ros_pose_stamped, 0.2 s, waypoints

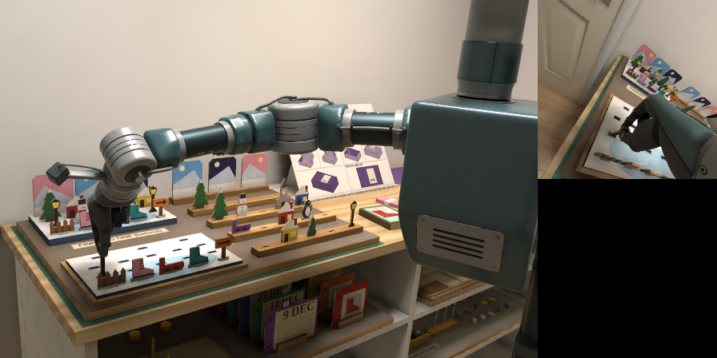R 623 161 891, 2 0 -100, 90 -44 2, 0, tips 16 38 124, 17 52 125, 7 45 63, -10 43 56, -22 42 51. Base. Camera -88 752 1280, 51 -82 -27, -84 -54 6
pose: {position: {x: 0.6231, y: 0.1614, z: 0.8910}, orientation: {x: 0.850, y: 0.527, z: 0.009, w: 0.006}}
gripper: {position: 0.0000}
thumb: {thumb_x: 0.0156, thumb_y: 0.0377, thumb_z: 0.1239}
index: {index_x: 0.0172, index_y: 0.0515, index_z: 0.1248}
middle: {middle_x: 0.0065, middle_y: 0.0450, middle_z: 0.0626}
ring: {ring_x: -0.0101, ring_y: 0.0427, ring_z: 0.0562}
little: {little_x: -0.0218, little_y: 0.0419, little_z: 0.0509}
base: {forward: 0.0000, left: 0.0000, turn_left: 0.000}

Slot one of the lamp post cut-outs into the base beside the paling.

pose: {position: {x: 0.6229, y: 0.1616, z: 0.8885}, orientation: {x: 0.849, y: 0.528, z: 0.007, w: 0.005}}
thumb: {thumb_x: 0.0167, thumb_y: 0.0427, thumb_z: 0.1219}
index: {index_x: 0.0172, index_y: 0.0475, index_z: 0.1228}
middle: {middle_x: 0.0065, middle_y: 0.0450, middle_z: 0.0629}
ring: {ring_x: -0.0102, ring_y: 0.0429, ring_z: 0.0561}
little: {little_x: -0.0213, little_y: 0.0414, little_z: 0.0512}
